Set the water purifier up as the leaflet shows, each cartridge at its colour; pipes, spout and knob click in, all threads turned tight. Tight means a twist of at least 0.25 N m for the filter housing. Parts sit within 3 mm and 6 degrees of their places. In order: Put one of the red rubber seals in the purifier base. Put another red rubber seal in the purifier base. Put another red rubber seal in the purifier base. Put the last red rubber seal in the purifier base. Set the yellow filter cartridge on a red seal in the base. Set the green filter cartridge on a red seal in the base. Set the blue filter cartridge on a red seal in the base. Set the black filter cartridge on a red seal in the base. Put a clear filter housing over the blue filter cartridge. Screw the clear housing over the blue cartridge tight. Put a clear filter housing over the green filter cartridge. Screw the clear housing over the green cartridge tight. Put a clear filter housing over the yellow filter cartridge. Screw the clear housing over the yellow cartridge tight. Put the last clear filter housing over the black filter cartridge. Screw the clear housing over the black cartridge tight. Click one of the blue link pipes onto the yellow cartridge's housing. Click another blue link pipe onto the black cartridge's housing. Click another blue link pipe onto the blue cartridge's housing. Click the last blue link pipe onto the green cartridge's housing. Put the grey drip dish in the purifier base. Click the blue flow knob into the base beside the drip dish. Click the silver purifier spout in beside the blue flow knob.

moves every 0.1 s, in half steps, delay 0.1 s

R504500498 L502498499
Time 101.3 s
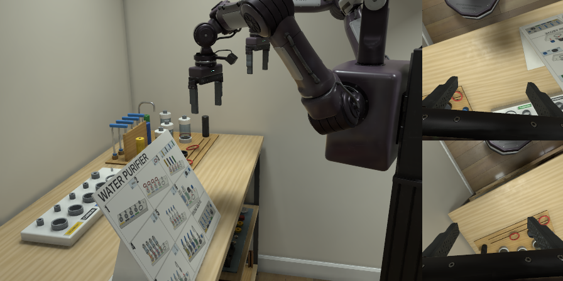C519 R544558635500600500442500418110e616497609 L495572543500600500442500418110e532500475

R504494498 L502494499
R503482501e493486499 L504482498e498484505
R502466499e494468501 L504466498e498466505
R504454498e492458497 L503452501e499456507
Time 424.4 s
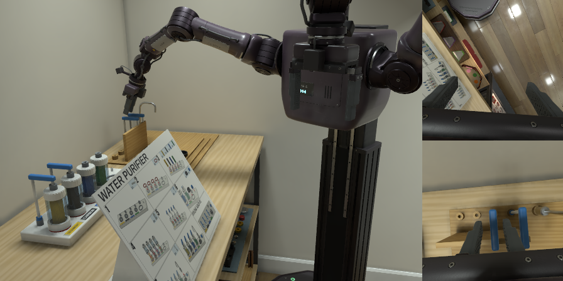C519 R410601652464593509523500597032e478511590 L552549435500600500568500427110e626478456

R502524501
R503532503
R502534501
R502526499
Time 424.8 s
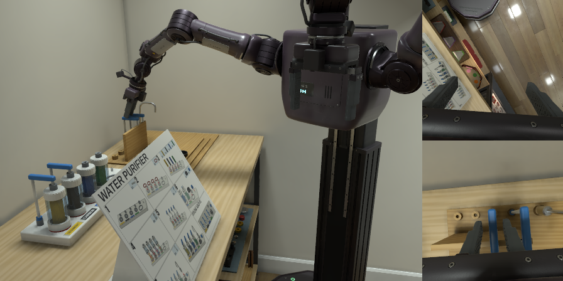C519 R410607652464593509523500597032e477514591 L552549435500600500568500427110e626478456

R502516499
R504506499
R504500499
hold
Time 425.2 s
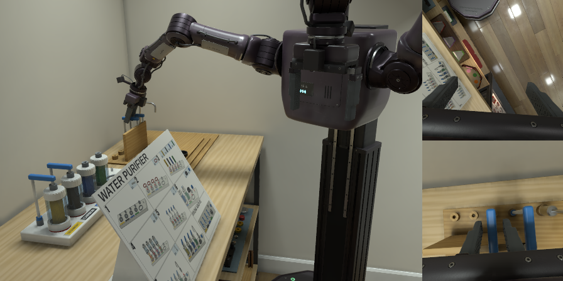C519 R410611652464593509523500597032e476516591 L552549435500600500568500427110e626478456

R502498501500500500468
hold
hold
hold
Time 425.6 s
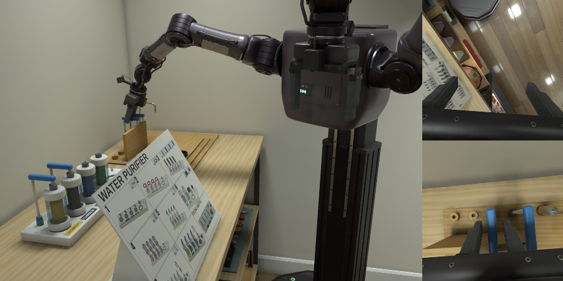C519 R410611652464593509523500597018e476516591 L552549435500600500568500427110e626478456

hold
hold
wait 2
R502476499
R502452493
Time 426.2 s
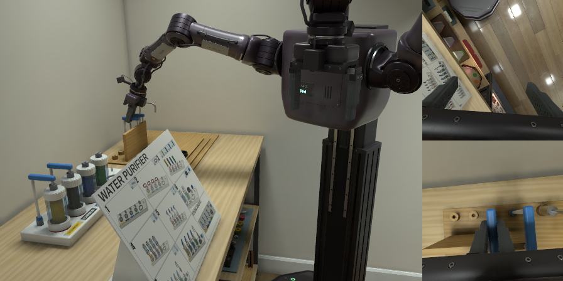C519 R410611652464593509523500597013e476516591 L552549435500600500568500427110e626478456

R501444470
R497446440
R491454415
R488466399
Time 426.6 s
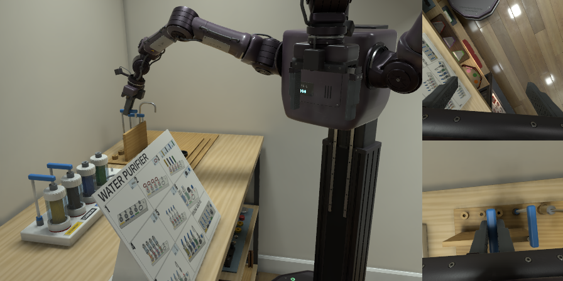C519 R409600646463593509523500597013e478510584 L552549435500600500568500427110e626478456

R488476393
R490482392
R490484392
R488486393
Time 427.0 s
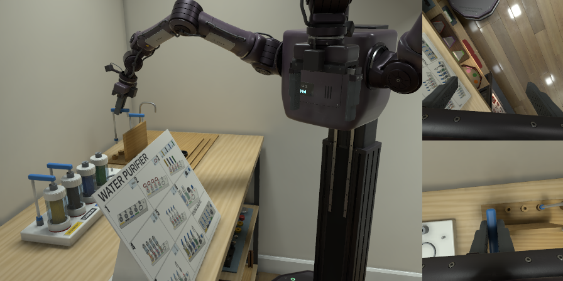C519 R406595622464593509523500597013e482505567 L552549435500600500568500427110e626478457

R488488391
R489490388e528492448
R490490390
R488490391498498501500
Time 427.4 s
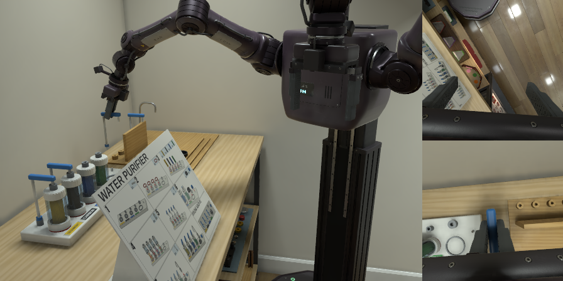C519 R402592595464593509523500597013e490502551 L552549435500600500568500427110e626478457

R488492391
R488494391
R490494390
R489494388
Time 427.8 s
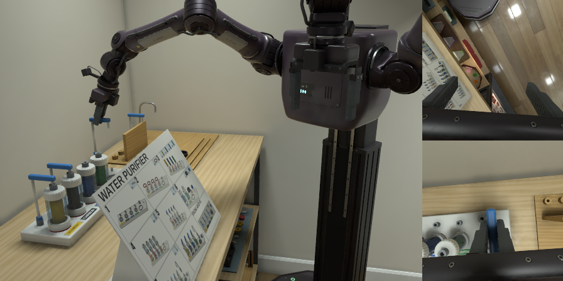C519 R399591571464593508523500597013e495503543 L552549435500600500568500427110e626478457

R488498391
R488502391
R488506391
R489510397
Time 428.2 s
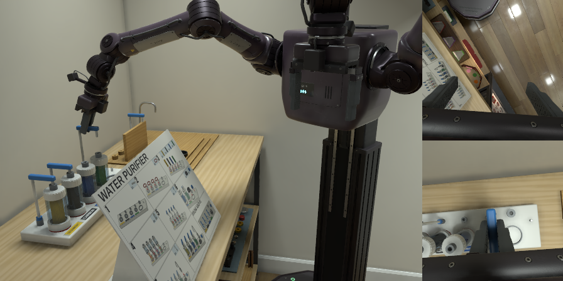C519 R396591546464593508523500597013e496507538 L552549435500600500568500427110e626478457

R492518411
R492524427
R495526457
R501526483
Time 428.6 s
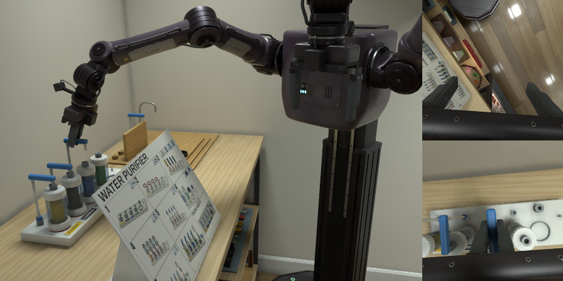C519 R393595529464593508523500597013e494512537 L552549435500600500568500427110e626478457

R503514497
R502502499501498502500
hold
R502498501500500500500
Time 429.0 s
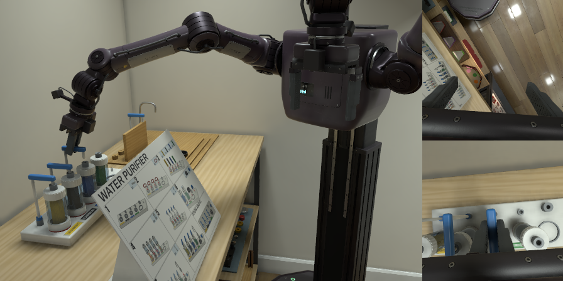C519 R393599526463593508522500598013e494515537 L552549435500600500568500427110e626477457

hold
R503500503
R505502503
R507504502
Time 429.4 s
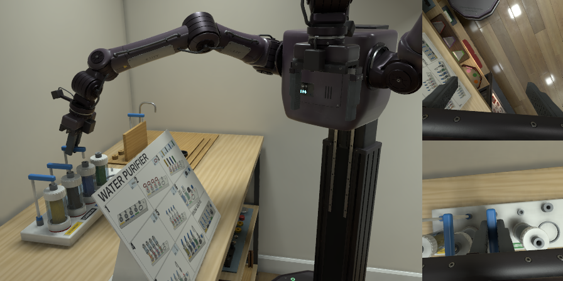C519 R393599526463593508522500598013e494515537 L552549435500600500568500427110e626478457

R506508500
R504510501
R502510501
R502508501
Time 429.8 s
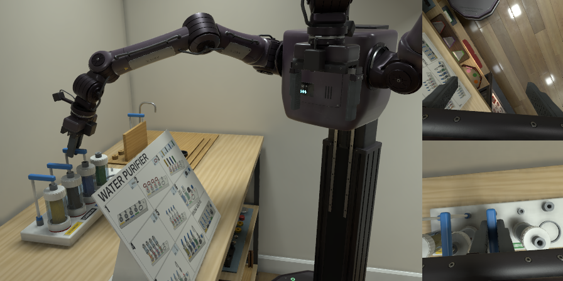C519 R394602526463593508522500598013e494516536 L552549435500600500568500427110e626478457

R502508501
R504510501
R502512501e491524499
R502516501e494528495
